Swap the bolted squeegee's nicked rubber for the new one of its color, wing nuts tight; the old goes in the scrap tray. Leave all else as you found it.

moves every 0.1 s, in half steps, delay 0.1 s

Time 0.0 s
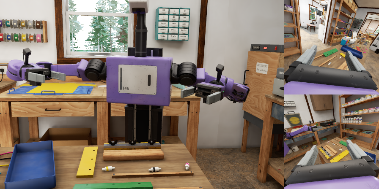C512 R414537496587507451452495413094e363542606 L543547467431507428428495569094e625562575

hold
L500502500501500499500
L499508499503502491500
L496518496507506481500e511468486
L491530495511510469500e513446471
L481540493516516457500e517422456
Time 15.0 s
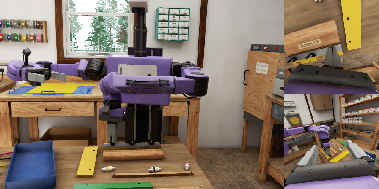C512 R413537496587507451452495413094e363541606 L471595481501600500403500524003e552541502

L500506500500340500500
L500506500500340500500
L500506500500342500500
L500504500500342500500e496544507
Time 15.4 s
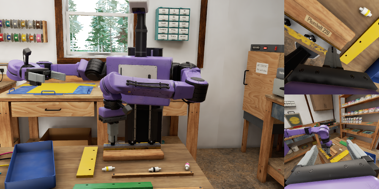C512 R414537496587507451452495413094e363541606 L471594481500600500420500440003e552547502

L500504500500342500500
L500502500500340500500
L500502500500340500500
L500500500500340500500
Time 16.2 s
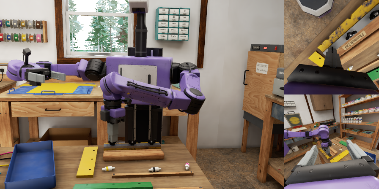C512 R414537496587507451452495413094e363541606 L471594481500600500574499432003e549559505

L499500501501474501500
hold
hold
hold
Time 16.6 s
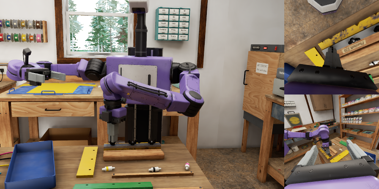C512 R414537496587507451452495413094e363541606 L471594481500600500585500447003e548562506

L500500500500550500540
L500500500500600500500
L500500500500640500500
L500500500500654500500
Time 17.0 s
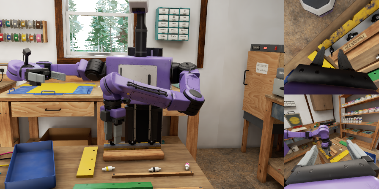C512 R413537496587507451452495413094e363541606 L471594481500600500564500423043e548560505

L501500499500658500500
L500500500500660500500
L500500500500660500500
L500498500500660500500
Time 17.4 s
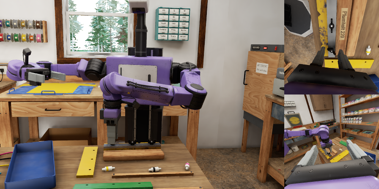C512 R413537496587507451452495413094e363541606 L471595481500600500481500402043e550554503

L500498500500660500500
L500498500500660500500
L500500500500658500500
L501500501500658500500e506470497
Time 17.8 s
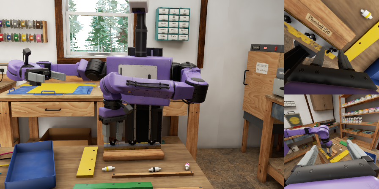C512 R413537496587507451452495413094e363541606 L471594481500600500411500454043e552547502

L503500500500660500500
L501498499500660500500
L501498499500660500500
L500500500500660500500
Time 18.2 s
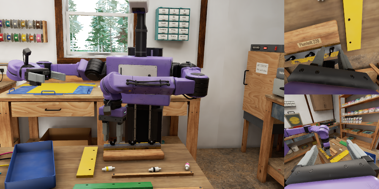C512 R414537496587507451452495413094e363541606 L471595481500600500409500540043e552542502

L500500500500660500500
L500500500500660500500e497476500
L500500500500660500500
L500500500500660500500
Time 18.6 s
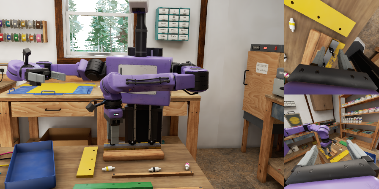C512 R413537496587507451452495413094e363541606 L471595481500600500475500597043e552537502

L500498500500660500500
L500498500500660500500
L500498500500660500500
L501500501500660500500
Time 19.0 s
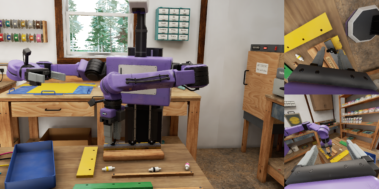C512 R413537496587507451452495413094e363541606 L471594481500600500560500580043e552533502

L500500500500660500500e496484502
L500500500500660500500
L500500500500660500500
L500500500500652500500
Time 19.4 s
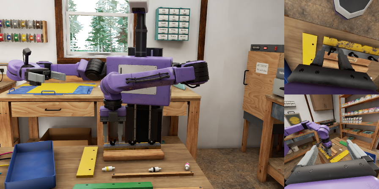C512 R414537496587507451452495413094e363541606 L471594481500600500600500503043e552529502

L501500501500610500500
L500498500500562500500
hold
L500500500
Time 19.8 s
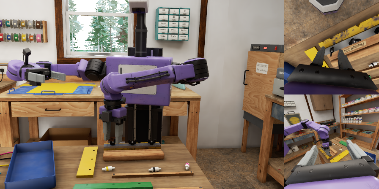C512 R413537496587507451452495413094e363541606 L471594481500600500585500448043e551527503

hold
hold
L500500500500492500460
L500500500500478500460
L500500500500436500465
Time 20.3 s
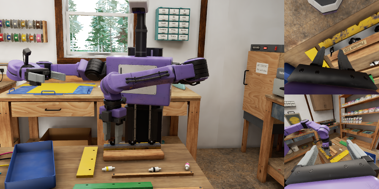C512 R413537496587507451452495413094e363541606 L471595481500600500585500447036e551527503

L500502500500394500500
L500502500500362500500e506522497
L500504500500348500500
L500504500500344500500
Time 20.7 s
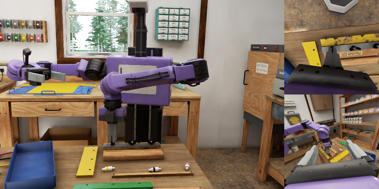C512 R414537496587507451452495413094e363541606 L471595481500600500600500492003e551528503

L500504500500342500500
L500504500500342500500
L500504500500342500500
L500504500500342500500e507530498
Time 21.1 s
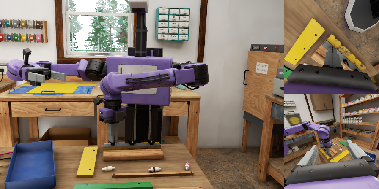C512 R414537496587507451452495413094e363541606 L471594481500600500570500571003e552532502

L500504500500340500500
L500504500500340500500
L500504500500340500500
L500504500500342500500
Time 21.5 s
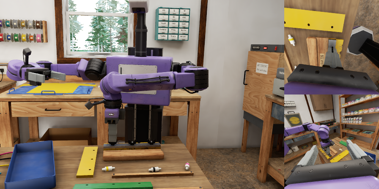C512 R414537496587507451452495413094e363541606 L471594481500600500489500599003e552536502

L500504500501342501500
L500504500500342500500
L500504500500342500500e499540501
L500504500500340500500
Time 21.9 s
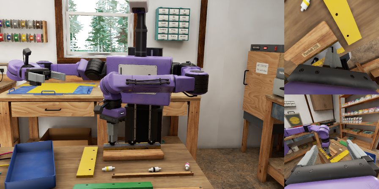C512 R414537496587507451452495413094e363541606 L471594481500600500416500554003e552540502

L500504500500340500500
L500504500500340500500
L500504500500342500500
L500504500500342500500
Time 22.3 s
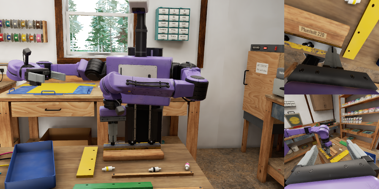C512 R413537496587507451452495413094e363541606 L471594481500600500405500469003e552546502

L500504500500342500500
L500504500500342500500
L500502500500342500500
L500502500500342500500
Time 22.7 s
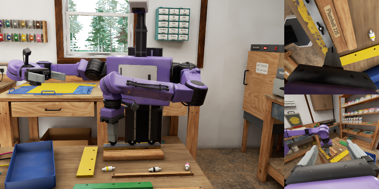C512 R413537496587507451452495413094e363541606 L471594481500600500464500407003e551551503

L501500501500340500500e489546512
L501500501500340500500
L501500501500348500500
L500500500501390501500
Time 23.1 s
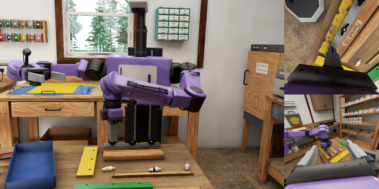C512 R413537496587507451452495413094e363541606 L471594481500600500550500413003e549558504

L500500500501438501500
hold
hold
hold
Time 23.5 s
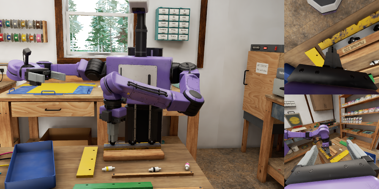C512 R414537496587507451452495413094e363541606 L471594481500600500584500446003e548561506

hold
L500500500500550500540
L500500500500600500500
L500500500500640500500
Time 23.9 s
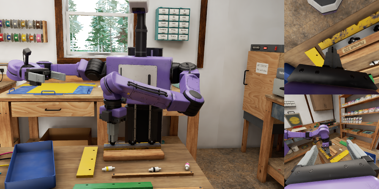C512 R414537496587507451452495413094e363541606 L471594481500600500582500442017e548561505

L500500500500654500500
L500500500500658500500
L500498500500658500500
L500500500500660500500
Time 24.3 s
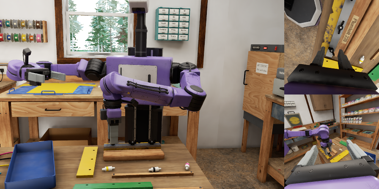C512 R414537496587507451452495413094e363541606 L471594481500600500514500401043e550555504

L500500500500660500500
L501500501500660500500e507472496
L501498501500660500500
L500498500500660500500
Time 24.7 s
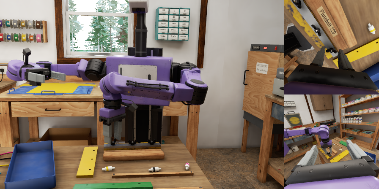C512 R413537496587507451452495413094e363541606 L471594481500600500432500427043e551549502

L500500500500660500500
L500500500500658500500
L500500500500658500500
L500500500500660500500
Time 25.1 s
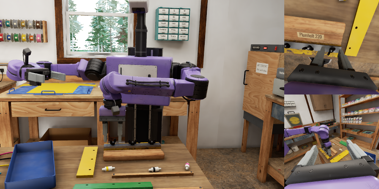C512 R413537496587507451452495413094e363541606 L471594481500600500400500508043e552543502

L501500499500660500500
L501498499500660500500
L500498500500660500500e500478500
L500498500500660500500
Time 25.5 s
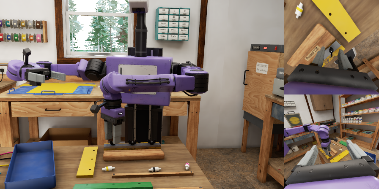C512 R413537496587507451452495413094e363541606 L471594481500600499444501583043e552538502

L500500500500660500500
L500500500500660500500
L500500500500660500500
L500500500501660499500
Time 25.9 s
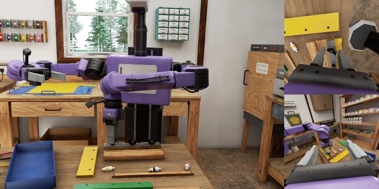C512 R414537496587507451452495413094e363540606 L471594481500600499530501595043e552534502

L501500501501660499500
L501500501500660500500e496484502
L500498500500660500500
L500498500500660500500
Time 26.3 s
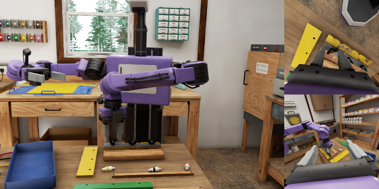C512 R413537496587507451452495413094e363540606 L471594481500600500593500536043e551530502

L500498500500652500500
L500500500500610500500
L500500500500562500500
hold
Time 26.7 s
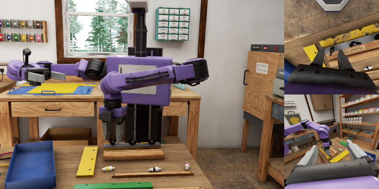C512 R413537496587507451452495413094e363541606 L471594481500600500590500456043e551527503

hold
hold
hold
L500500500500492500460
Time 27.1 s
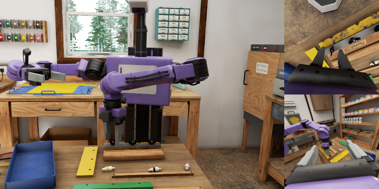C512 R413537496587507451452495413094e363541606 L471594481500600500584500446043e551527503

L500500500500478500460
L501502501500436500471
L501502501500394500500
L501504501500362500500e506522497
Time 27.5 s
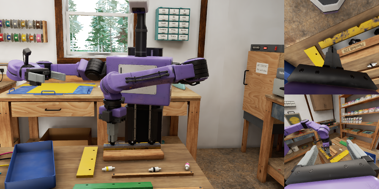C512 R414537496587507451452495413094e363541606 L471594481500600500590500457003e551527503

L501504501500348500500
L500504500500344500500
L500504500501342501500
L500504500501342501500
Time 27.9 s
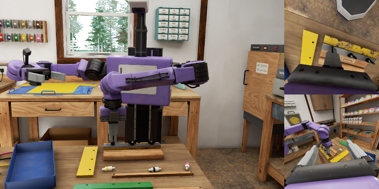C512 R414537496587507451452495413094e363541606 L471594481500600500594500534003e551530502

L499504501500342500500
L499504501500342500500e500530497
L500504500500340500500
L500504500500340500500
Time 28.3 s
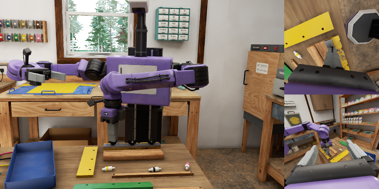C512 R414537496587507451452495413094e363541606 L471594481500600500533500594003e552533502

L499504499500340500500
L499504499500342500500
L499504499500342500500
L499504499500342500500e501538501
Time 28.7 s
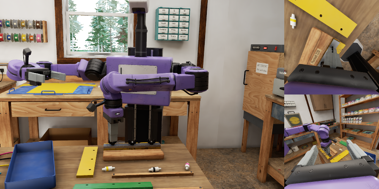C512 R414537496587507451452495413094e363541606 L471594481500600500447500585003e552538502

L499504499500340500500
L500504497500340500500
L501504499500340500500
L501504499500342500500
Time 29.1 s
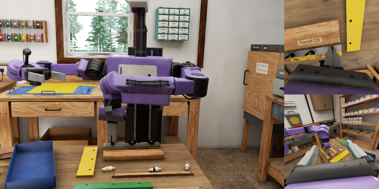C512 R414537496587507451452495413094e363541606 L471594481500600500401500513003e552543502

L501504499500342500500
L501504499500342500500
L501504499500340500500
L501504501500340500500
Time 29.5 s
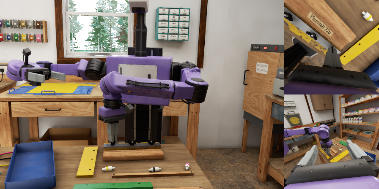C512 R413537496587507451452495413094e363541606 L471594481500600500427500432003e551548502

L501502501500340500500
L501502501500342500500e489544509
L501500501500342500500
L501500501501340501500
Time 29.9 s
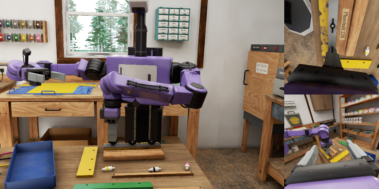C512 R413537496587507451452495413094e363541606 L471594481500600499507499400003e550554503

L501500501501348501500
L499500501501390501500
L499500501501438501500
hold
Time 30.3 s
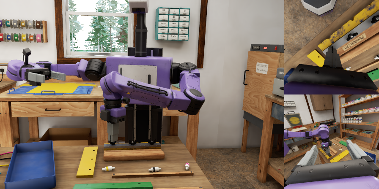C512 R414537496587507451452495413094e363541606 L471594481500600500578500438003e549560505

hold
hold
L499500501500500500500
L499500501500528500540
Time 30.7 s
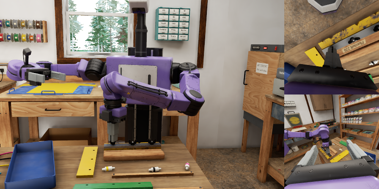C512 R414537496587507451452495413094e363541606 L471594481500600500585500447003e548561505

L499500501500574500500
L500500500500620500500
L503500500500646500500
L503500500500656500500
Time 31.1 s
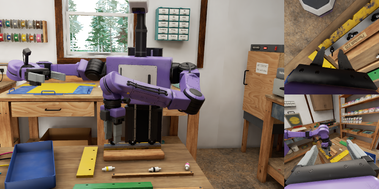C512 R413537496587507451452495413094e363541606 L471594481500600500564500423043e549559505

L501500501500658500500e508466491
L500500500500658500500
L500498500500660500500
L501498499500660500500
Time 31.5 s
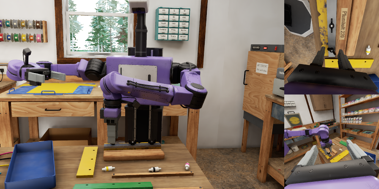C512 R413537496587507451452495413094e363541606 L471594481500600500481500402043e551553503

L500498500500660500500
L500500500500660500500
L500500500500660500500
L500500500500660500500e500470497
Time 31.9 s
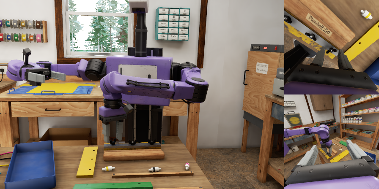C512 R414537496587507451452495413094e363541606 L471594481500600500411500454043e552546502

L500500500500658500500
L500500500500658500500
L500498500500660500500
L500498500500660500500
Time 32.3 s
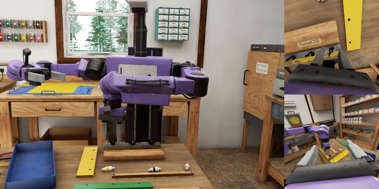C512 R414537496587507451452495413094e363541606 L471594481500600500408500540043e552541502

L500500500500660500500
L501500501500660500500e500480500
L501500501500660500500
L500500500500660500500
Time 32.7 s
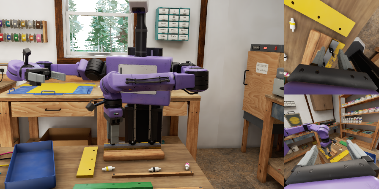C512 R413537496587507451452495413094e363541606 L471594481500600500474501597043e552536502

L501500499500660500500
L501498499500660500500
L500498500500660500500
L500498500500660500500
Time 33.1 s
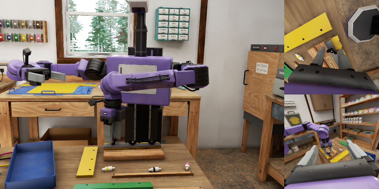C512 R413537496587507451452495413094e363541606 L471594481500600500560500580043e552532502

L500500500500660500500
L500500500500660500500
L500500500500660500500e497486503
L500500500500634500500
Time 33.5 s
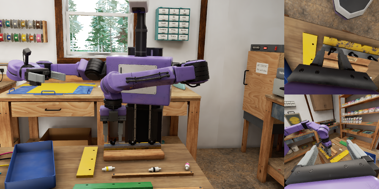C512 R413537496587507451452495413094e363541606 L471594481500600500600500503043e552528502

L500500500500586500500
hold
hold
hold
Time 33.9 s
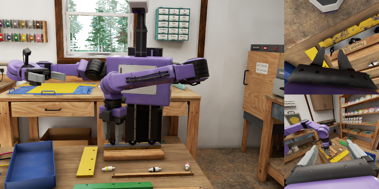C512 R413537496587507451452495413094e363541606 L471594481499600500585500448043e551527503

hold
L500500500500492500460
L500500500500478500460
L501500501500442500471
